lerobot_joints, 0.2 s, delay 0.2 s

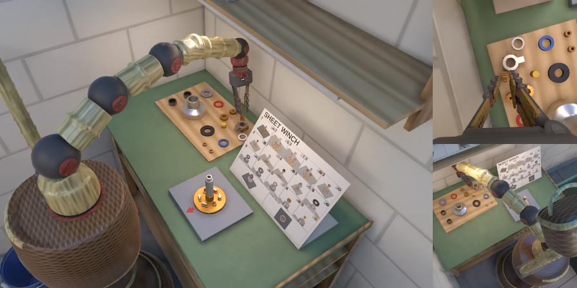R joints -21 65 11 38 -14 73 -58, 799 227 84, -3 -25 -97, -99 11 0, 22. Torso joints 229. Base. Camera 128 -777 1104, 33 61 -72, 88 -47 0
{"j1.pos": -20.9, "j2.pos": 64.7, "j3.pos": 11.2, "j4.pos": 38.3, "j5.pos": -13.7, "j6.pos": 72.7, "j7.pos": -57.7, "grip.pos": 17, "t1.pos": 228.8, "forward.pos": 0.0, "left.pos": 0.0, "turn_left.pos": 0.0}

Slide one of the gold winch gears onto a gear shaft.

{"j1.pos": -20.8, "j2.pos": 67.4, "j3.pos": 10.4, "j4.pos": 36.4, "j5.pos": -13.4, "j6.pos": 73.1, "j7.pos": -56.0, "grip.pos": 17, "t1.pos": 228.7, "forward.pos": 0.0, "left.pos": 0.0, "turn_left.pos": 0.0}
